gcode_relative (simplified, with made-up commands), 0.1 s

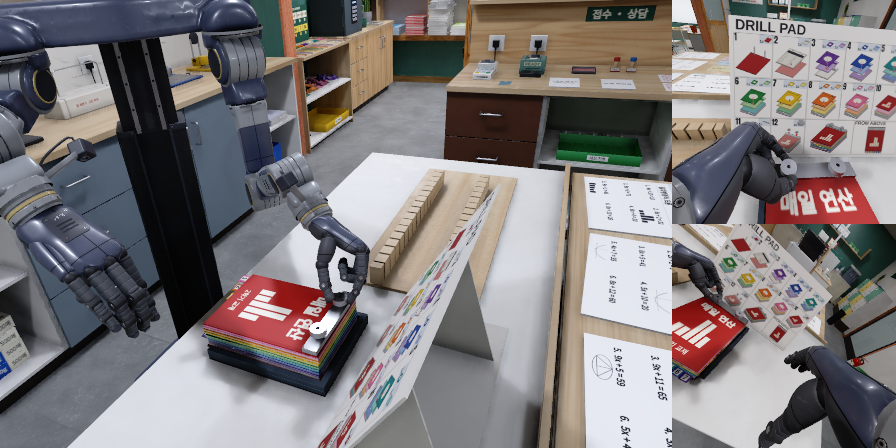R 605 -79 201, 1 0 -100, 73 69 0, 96, tips 15 -12 123, 21 106 124, 4 106 125, -13 107 122, -28 104 102. L 570 239 84, 54 -35 -77, -54 -84 0, 9, tips 15 -28 124, 16 -62 125, 7 -43 71, -10 -40 63, -21 -40 57. Base. Camera 1156 34 562, -83 29 -48, 36 93 -6

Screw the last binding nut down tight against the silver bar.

T2 G91 G1 X0.0 Y1.0 Z1.0 A0.0 B0.0 C-1.5 S0.0
T2 M100 (middle) 0.0 0.0 -1.0
